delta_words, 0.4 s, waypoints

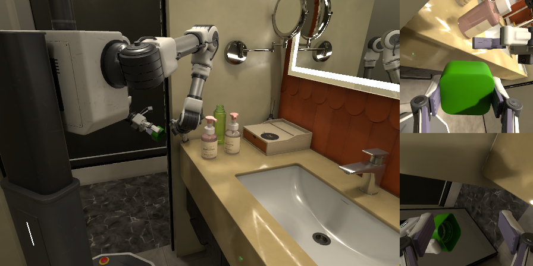R -100 427 1086, -29 55 78, 54 77 -34, 82. L -197 445 1114, 84 37 -41, 4 -77 -63, 58. Camera 1327, 0 37 93, 100 -1 0

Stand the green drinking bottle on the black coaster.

R right 32 down 14 away 46 tipnear 6 ccw 10 tipright 33 L left 29 down 19 away 16 tipnear 9 ccw 11 tipleft 21 close 9
